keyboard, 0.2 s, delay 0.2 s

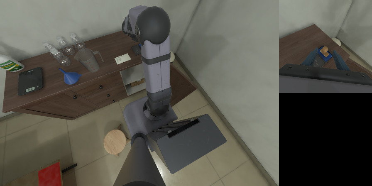R 23 516 674, 29 70 65, 91 0 -41, 66. Camera 1431, 0 93 37, 100 0 0

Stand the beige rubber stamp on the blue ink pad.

> a1 r4 s3
